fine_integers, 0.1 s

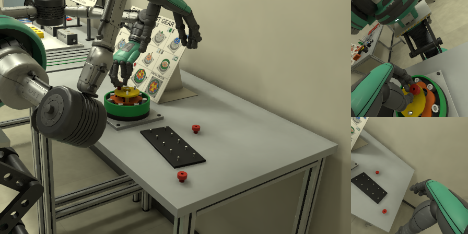R 344 -417 1212, 0 0 -100, 100 0 0, 96, tips 15 -12 123, 21 106 124, 4 106 125, -13 107 122, -28 104 102. L 478 -1 962, -1 -1 -100, 96 29 -1, 8, tips 8 -37 122, 22 -64 126, 6 -55 122, -10 -43 56, -22 -41 51. Base. Camera -217 -1182 1469, 56 71 -41, 80 -59 7
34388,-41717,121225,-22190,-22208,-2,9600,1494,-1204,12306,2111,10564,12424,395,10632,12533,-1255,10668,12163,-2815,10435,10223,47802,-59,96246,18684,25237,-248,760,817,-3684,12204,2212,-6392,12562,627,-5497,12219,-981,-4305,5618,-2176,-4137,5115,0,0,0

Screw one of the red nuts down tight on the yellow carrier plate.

34248,-41514,121337,-22202,-22221,-4,9600,1492,-1200,12307,2113,10562,12425,393,10631,12533,-1256,10666,12164,-2816,10434,10224,47689,516,96283,18864,25165,17,51,1517,-6484,11004,2012,-3992,11662,527,-4897,12019,-1001,-4250,5577,-2139,-4138,5114,1,9,4
